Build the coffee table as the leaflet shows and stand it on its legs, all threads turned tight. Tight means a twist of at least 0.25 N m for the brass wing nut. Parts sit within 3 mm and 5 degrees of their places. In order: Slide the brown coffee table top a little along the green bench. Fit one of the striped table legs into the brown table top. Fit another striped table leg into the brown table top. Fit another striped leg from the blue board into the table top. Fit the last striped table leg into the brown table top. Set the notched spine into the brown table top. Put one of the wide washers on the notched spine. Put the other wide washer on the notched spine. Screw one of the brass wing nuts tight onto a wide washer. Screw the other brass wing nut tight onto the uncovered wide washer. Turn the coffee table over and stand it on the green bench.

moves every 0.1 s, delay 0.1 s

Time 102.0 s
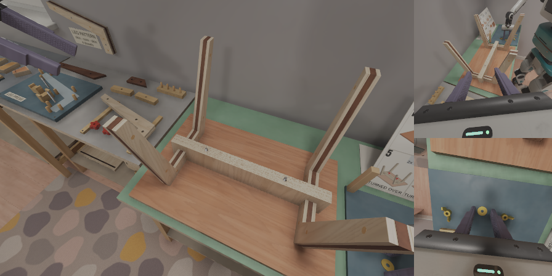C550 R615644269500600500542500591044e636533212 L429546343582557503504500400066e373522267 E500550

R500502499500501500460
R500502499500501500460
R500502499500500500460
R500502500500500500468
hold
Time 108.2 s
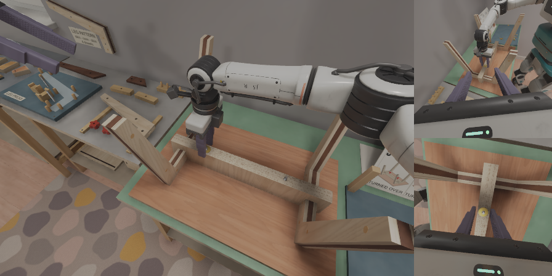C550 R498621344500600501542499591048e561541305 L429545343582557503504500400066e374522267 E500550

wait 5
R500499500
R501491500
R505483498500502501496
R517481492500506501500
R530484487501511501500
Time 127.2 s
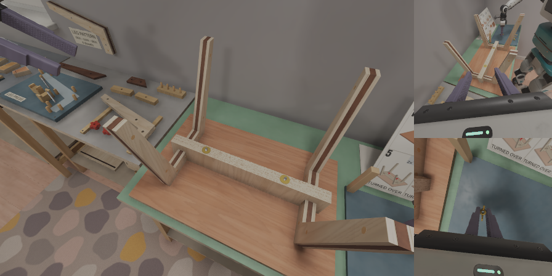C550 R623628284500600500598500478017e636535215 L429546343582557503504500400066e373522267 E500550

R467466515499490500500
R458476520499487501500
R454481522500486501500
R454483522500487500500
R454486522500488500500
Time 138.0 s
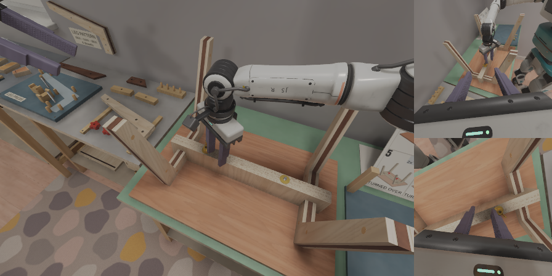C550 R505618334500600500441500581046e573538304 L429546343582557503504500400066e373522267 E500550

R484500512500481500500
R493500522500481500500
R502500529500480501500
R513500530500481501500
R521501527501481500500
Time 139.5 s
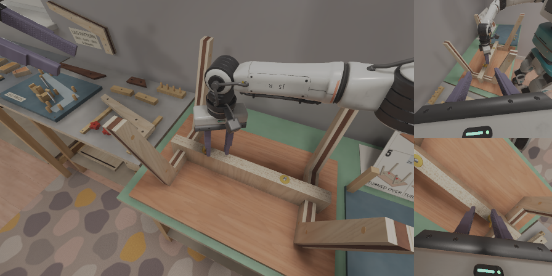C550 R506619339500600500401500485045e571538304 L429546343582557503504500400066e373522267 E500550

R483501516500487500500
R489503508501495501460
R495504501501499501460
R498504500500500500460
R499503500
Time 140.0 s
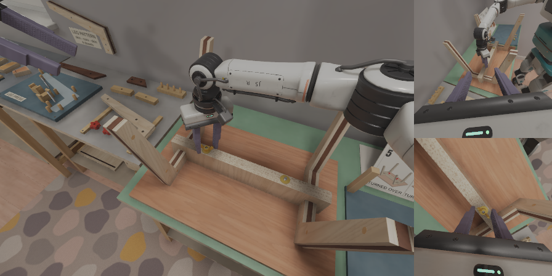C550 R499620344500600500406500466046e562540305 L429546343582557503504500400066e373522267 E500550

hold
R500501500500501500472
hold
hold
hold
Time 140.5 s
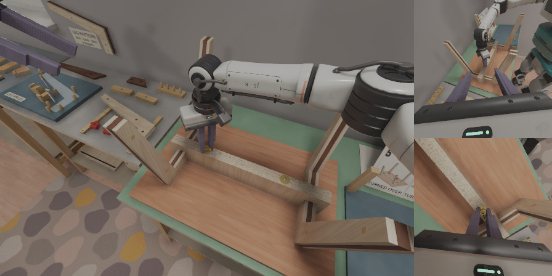C550 R499621344500600500406500467016e561540305 L429546343582557503504500400066e373522267 E500550

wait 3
R500500500500522500500
R500500500500545500500
R500500500500554500500
R500500500500554500500
R501500500500554500500
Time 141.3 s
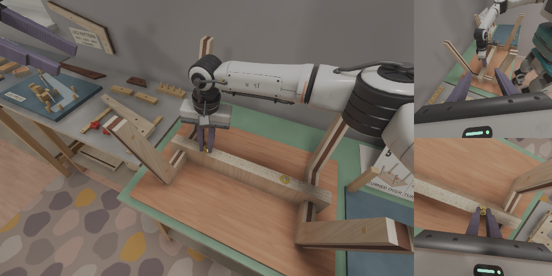C550 R498621344500600500404500529016e561540305 L429546343582557503504500400066e373522267 E500550

R501500500500555500500
R501500500500555500500e499497501
R501500500500554500500
R501500500500554500500
R501500500499555500500
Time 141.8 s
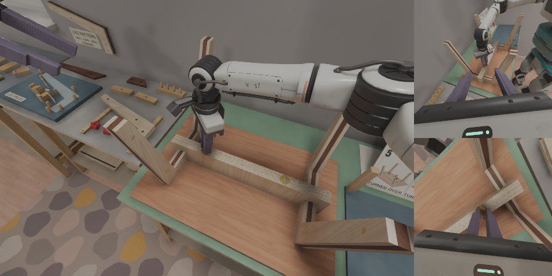C550 R498621344500600500475500597016e561540305 L429546343582557503504500400066e374522267 E500550

R501500500499555500500
R501500500500554499500
R501500499500554499500
R501500499499555500500
R501500499499555500500
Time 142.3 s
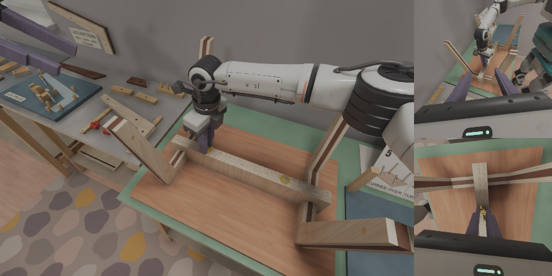C550 R498621344500600500569500572016e561540305 L429546343582557503504500400066e374522267 E500550

R501500499499553500500
R501500499500545499500
R501500499500536499500
R500500499499532500500
R500500499499531500500
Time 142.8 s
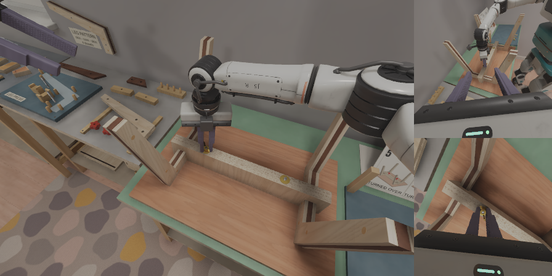C550 R499621344500600501600500497016e561540305 L429546343582557503504500400066e374522267 E500550

R500500499500531500500
R500500499500531500500
R500500499499532500500
R500500499499532500500
R500500499500532500500
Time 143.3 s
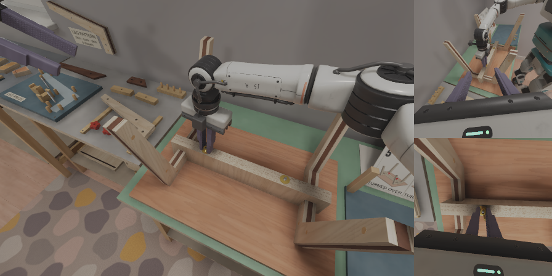C550 R499621344500600500582500443016e561541305 L429546343582557503504500400066e373522267 E500550

R500500499500531500500e501496500
R500500499500524500500
R500499499499517500500
R500499500499513500500
R500499500500512500500
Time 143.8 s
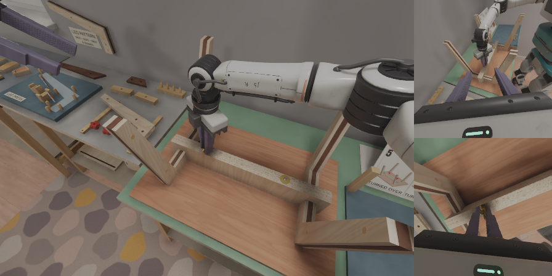C550 R499621344500600500553500415016e561539305 L429545343582557503504500400066e374522267 E500550

R500499500500513501500
R500499500500513501500
R500499500500509500500
hold
R500500500500500500500
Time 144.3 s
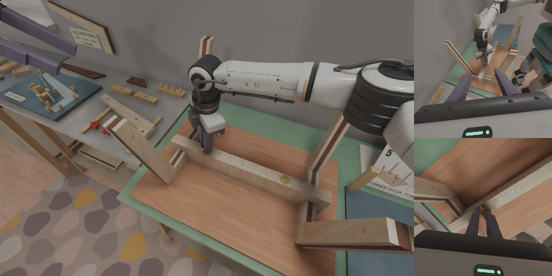C550 R499621344500600500540500408017e561539305 L429545343582557503504500400066e373522267 E500550

hold
hold
hold
hold
R500500500500501500532
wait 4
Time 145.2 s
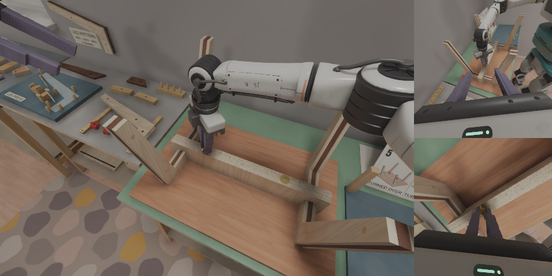C550 R499621344500600500541500409020e561539305 L429545343582557503504500400066e373522267 E500550

hold
hold
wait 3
R500499500
R501493499
R503485498500498500496
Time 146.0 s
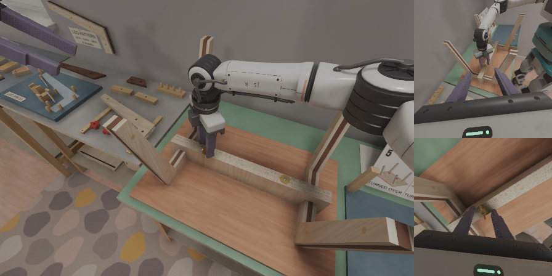C550 R499620344500600500540500409048e561539305 L429545343582557503504500400066e374522267 E500550

R513483494501493500500
R527486488501486499500
R539490483501479499500
R546493479500475499500
R549495477501474499500
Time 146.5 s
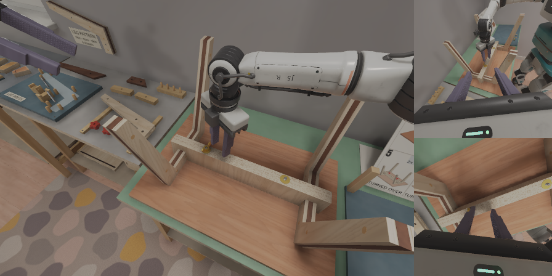C550 R512613338501600503562502421044e575534304 L429545343582557503504500400066e373522267 E500550

R550496476501474499500
R549496477500473498500
R549495477501473498500
R549495477501473498500
R549496477501474498500
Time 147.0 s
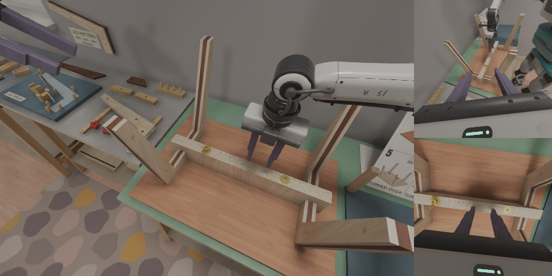C550 R538610325501600506592502461044e603531292 L429545343582557503504500400066e374522267 E500550

R549496477501474499500e542495459
R549496476500474499500
R548497475501473499500
R548499475501473499500
R548499474501474499500
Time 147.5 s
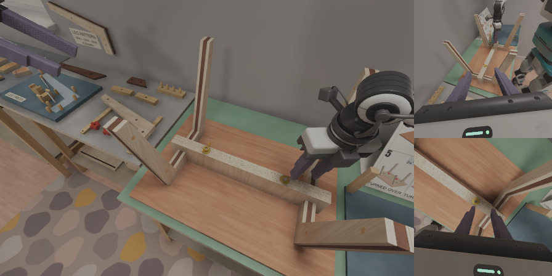C550 R565609313498600509599501510044e626531268 L429546343582557503503500400066e373522267 E500550

R547500473501474500500
R545502472501474500500
R543503469501474500500
R538507464501473500500e503508436
R531512458501472500500e496510437
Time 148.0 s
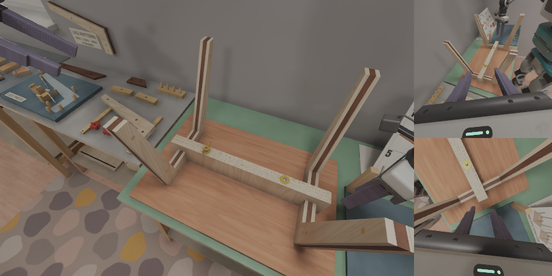C550 R589610297493599510583501556044e637534233 L429546343582557503504500400066e373522267 E500550

R523517454500473500500e492509441
R518518453500474501500
R516520451500474501500
R516520451500474501500
R516520451500474501500e478495454
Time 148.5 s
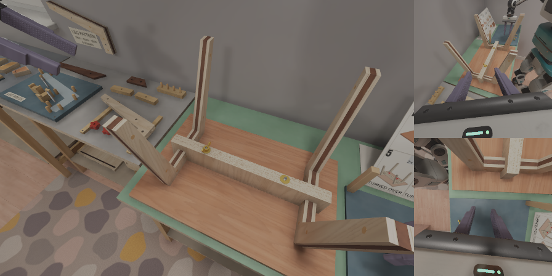C550 R601619271487599506546501589044e632536200 L429545343582557503504500400066e373522267 E500550

R516519451500474501500
R515518455501476501500
R513516461500479501500e483490476
R510512471500484501500e488493485
R507508481500489500500e492497491
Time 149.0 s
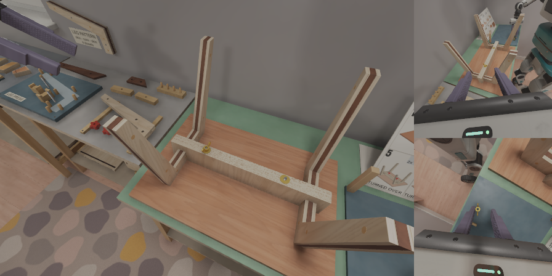C550 R608629248483598501505500600044e620532180 L429546343582557503504500400066e374522267 E500550

R503504489499494500500e497497496
Re500499500
hold
hold
R500506501
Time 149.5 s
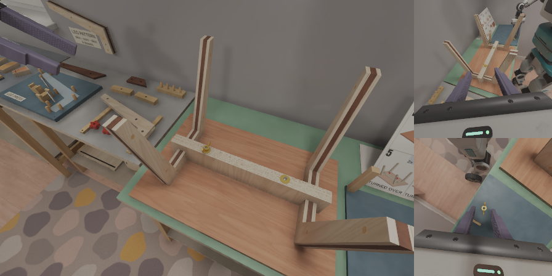C550 R610630244482598499498500600044e618530177 L429545343582557503504500400066e373522267 E500550

R499514501
R498520501500501500500
R498523501e507509507
R499520500
R498514501
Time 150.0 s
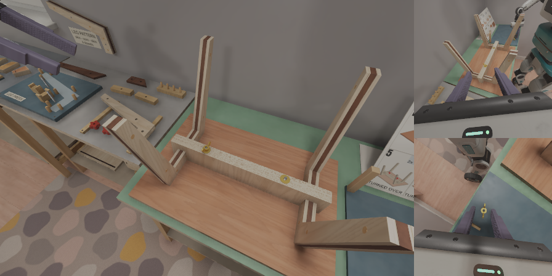C550 R609639244482598499498500600044e621532180 L429545343582557503504500400066e373522267 E500550

R498510500
R499509500
hold
R500501500
hold
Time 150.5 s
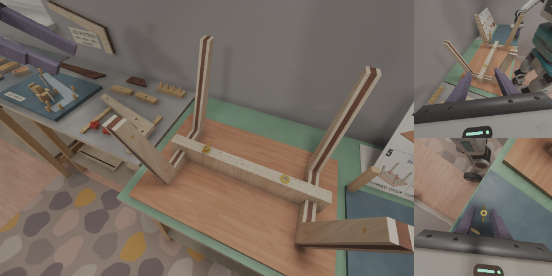C550 R608643244482598499498500600044e623534183 L429545343582557503504500400066e373522267 E500550

R500500500500501500460
R500500500500500500460
R500500500500500500460
R500500500500500500468
hold
hold
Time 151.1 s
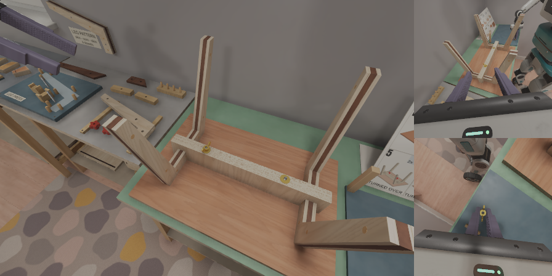C550 R608643244482598499499500600017e623534183 L429545343582557503504500400066e374522267 E500550

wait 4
R500490500
R500479500e493495489
R499465500e487491484 Le500499501
R498456503500501500500e487488484
R495456514500506500500e495492494
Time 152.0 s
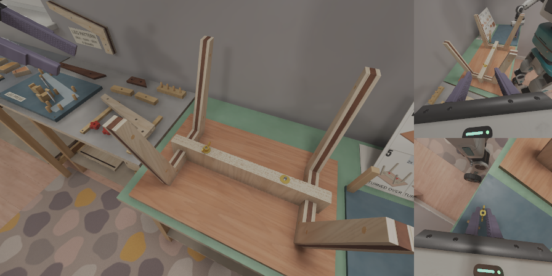C550 R608632245483598500499500600017e620532179 L429545343582557503504500400066e373522267 E500550

R491462528500513500500e506502508
R487474542500518500500e520507525
R485484550500521500500e528511538
R484487553500522501500e528510545
R484487553501523501500e524508547
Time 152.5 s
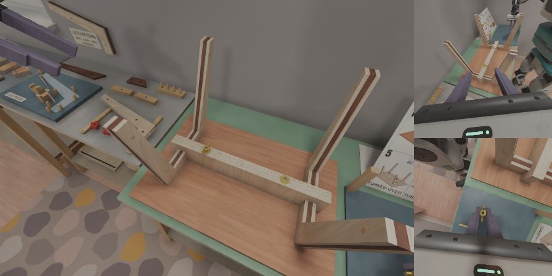C550 R602617264484599504528501596017e626533187 L429546343582557503504500400066e373522267 E500550

R484487552501523500500e521504550
R483487552501523500500e517503553
R480489550501523500500
R475491548501523500500
R467495542501521500500
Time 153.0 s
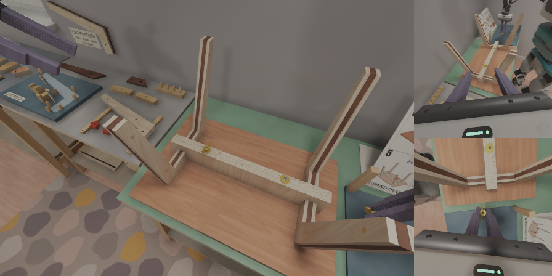C550 R592610292487599511565500576017e636535216 L429545343582557503504500400066e373522267 E500550

R460498535501519500500
R455501530501517501500
R453502527500516501500
R453503525500516501500
R454503524501515500500e477498558
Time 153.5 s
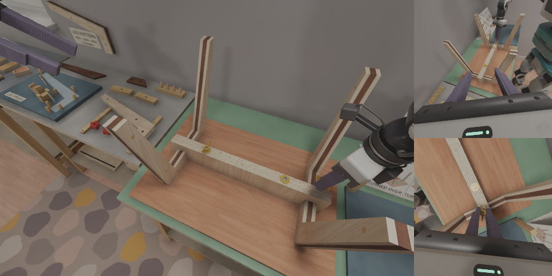C550 R569610309492599514587500550017e634533250 L429545343582557503504500400066e373522267 E500550

R462506520501512500500e478498547
R471509515500509501500e480500534
R484513509500506501500
R494514504
R499509500
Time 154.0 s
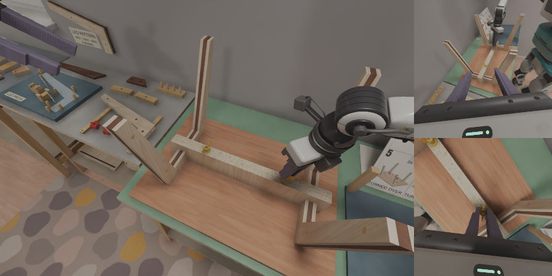C550 R554615318494599516594500534017e623534273 L429545343582557503504500400066e374522267 E500550

R500503499
R500500500
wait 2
R502502502
R503504503
R503505503
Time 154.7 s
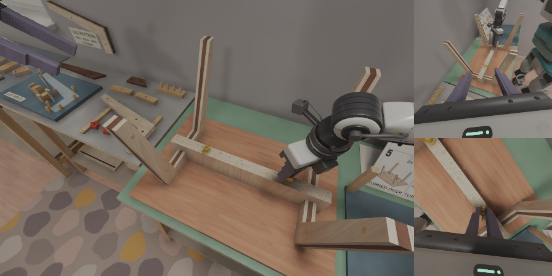C550 R554617318494598516594500534017e623535273 L429545343582557503504500400066e373522267 E500550

R502505502
R501505500
R500505500500501500500
R501504500500508500500
R501504500500515500500
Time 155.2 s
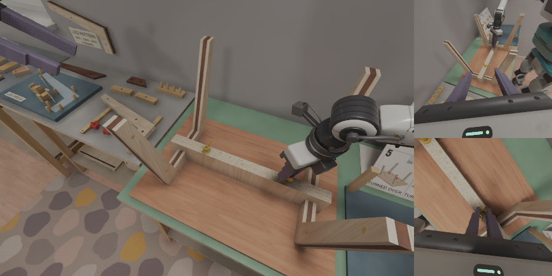C550 R555619319494598517594500534017e623536273 L429545343582557503504500400066e374522267 E500550

R501504499500519500500
R501504499500519500500
R501504499499519500500
R501504498499519501500
R501504498499520501500
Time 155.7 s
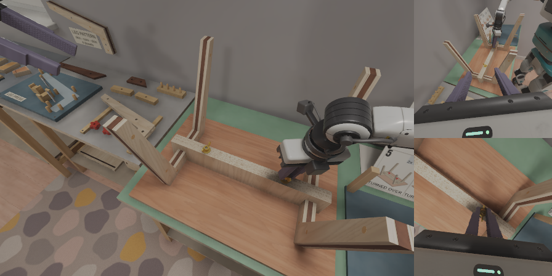C550 R555619319500598518600500502017e621537275 L429545343582557503504500400066e374522267 E500550

R501505498499520500500
R501505498499519500500e494501507
R501505497499519500500e495501506
R501505497499519500500e495502506
R501505497499519500500e495502506
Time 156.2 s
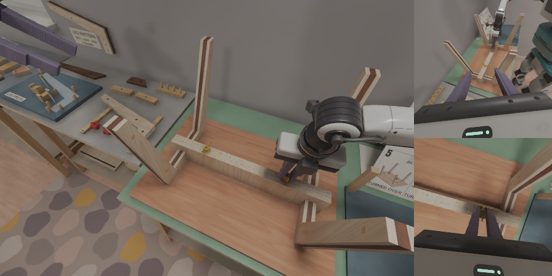C550 R556619320506598517594500467017e619538278 L429546343582557503504500400066e374522267 E500550

R501505497499519501500
R501505497499519501500
R500505496499520500500
R500505496499520500500
R500505496499519500500
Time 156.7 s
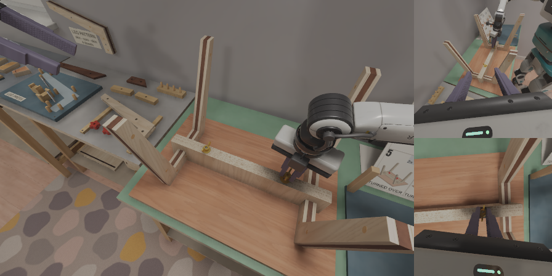C550 R556618319511598515577501436017e616538281 L429545343582557503504500400066e374522267 E500550

R500505496498519501500
R499505496498519501500
R499505496499519501500
R499505496499519501500
R499505496499518501500
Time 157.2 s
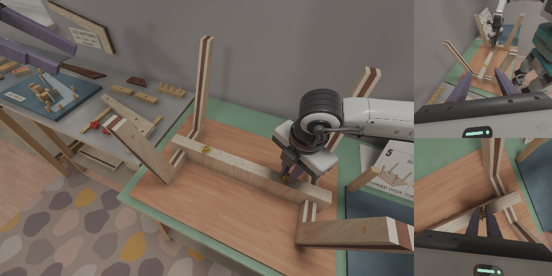C550 R557618319515598510549501413017e614540283 L429545343582557503504500400066e374522267 E500550

R498505496499511500500
hold
hold
hold
R499504498499495501500
